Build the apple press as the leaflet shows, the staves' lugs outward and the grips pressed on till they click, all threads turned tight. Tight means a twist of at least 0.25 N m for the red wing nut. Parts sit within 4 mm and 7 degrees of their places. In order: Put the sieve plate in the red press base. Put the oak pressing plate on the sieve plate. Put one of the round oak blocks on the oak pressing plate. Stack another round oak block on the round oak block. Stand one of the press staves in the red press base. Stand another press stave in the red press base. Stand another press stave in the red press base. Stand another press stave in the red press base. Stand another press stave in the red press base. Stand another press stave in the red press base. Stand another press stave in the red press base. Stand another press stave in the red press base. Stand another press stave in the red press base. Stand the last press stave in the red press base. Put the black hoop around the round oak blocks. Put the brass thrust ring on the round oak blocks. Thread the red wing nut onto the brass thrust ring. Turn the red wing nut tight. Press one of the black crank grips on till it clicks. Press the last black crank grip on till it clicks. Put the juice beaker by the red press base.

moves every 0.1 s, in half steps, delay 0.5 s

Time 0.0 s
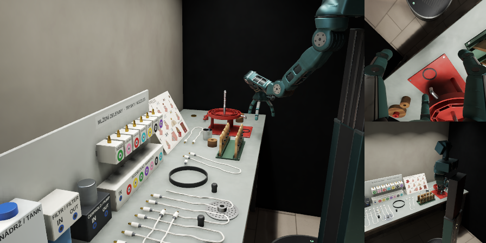C517 R618624699500600500400500495148t500416653i573542653m427542653e630572640

hold
R483496487500490500500t500506500i495497500m505497500
R457488470500472502500t500512500i490494500m510494500
R429484449498458502500t500511500i490494500m510494500
R409486434498452502500t500509500i491495500m509495500
R395490425498452500500t500506500i491495500m509495500
R390492420498454498500t500505500i491495500m509495500
R388496418495458497500t500505500i491495500m509495500
R388498418495462495500t500507500i491495500m509495500
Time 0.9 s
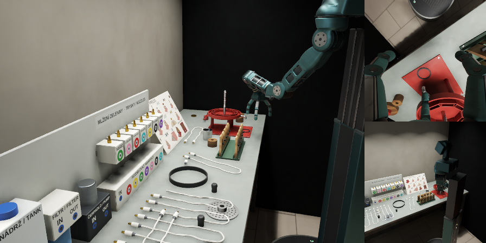C517 R610623694499600500402499479131t500426653i564537653m436537653e628575635

R388498418497466495500t500508500i491495500m509495500
R389500414497472495500t500508500i490494500m510494500
R389500412497480496500t500508500i490494500m510494500
R390500410498488498500t500508500i490494500m510494500
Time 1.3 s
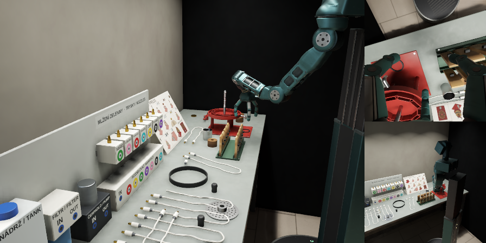C517 R588621678501600498414499448111t500433653i554531653m446531653e619577625

R394500409500498500500t500508500i490494500m510494500
R398500406500508502500t500508500i489494500m511494500
R401498402504520507500t500511500i489494500m511494500
R408496396505532513500t500512500i495497500m505497500
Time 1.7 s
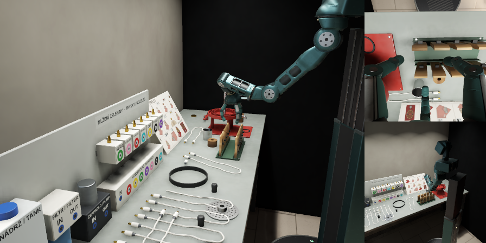C517 R565621660506600496427502432087t500443653i543525653m457525653e606572617

R417494390505544517500t500512500i495497500m505497500
R426492386504552520500t500513500
R435490380502558522500t500505498i491495497m509495497
R443492377498560523500t500516494i477487489m523487489
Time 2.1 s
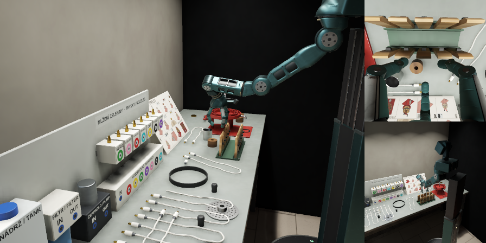C517 R544621641504600497424502435062t500454653i531518653m469518653e590559610

R452492373496564519500t500502499i498499499m502499499
R462488371491566516500t500511497i491495496m509495496
R476482370490568510500t500496503i512507505m488507505
R488478368488568502500
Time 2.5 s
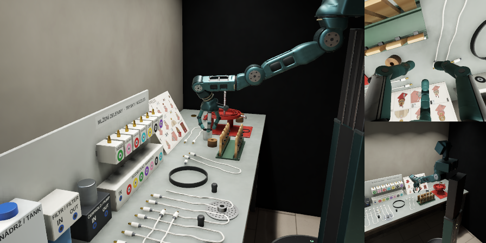C517 R528619617491600502407492465043t500468653i525514653m475514653e580547600

R498470368487566496500
R504466367489566494500
R511466369490564492500i502501501m498501501
R513462369490564492500
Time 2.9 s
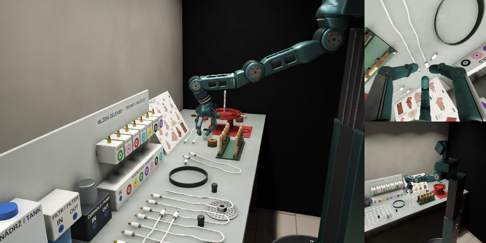C517 R520617591482598504402481510022t500477650i515509649m485509649e578544589

R515462371493564493500
R517460370495564493500
R519458370495566495500
R519458372495566495500
